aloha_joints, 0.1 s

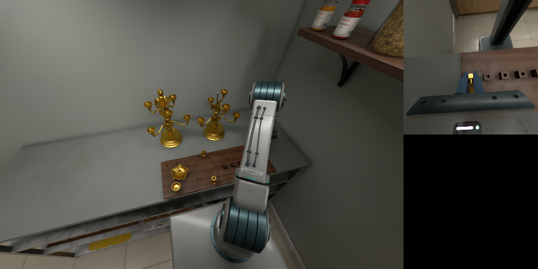R joints 29 56 -12 86 -13 69 -31, 390 -351 76, -60 1 -80, 0 100 1, 11. Torso joints 603. Base. Camera 0 131 783, 65 -16 -75, -24 -97 0
[0.515, 0.986, -0.204, 1.498, -0.224, 1.199, -0.539, 0.10, 0.603, 0.000, 0.000, 0.000]

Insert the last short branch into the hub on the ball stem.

[0.475, 0.881, -0.204, 1.553, -0.248, 1.240, -0.558, 0.00, 0.604, 0.000, 0.000, 0.000]
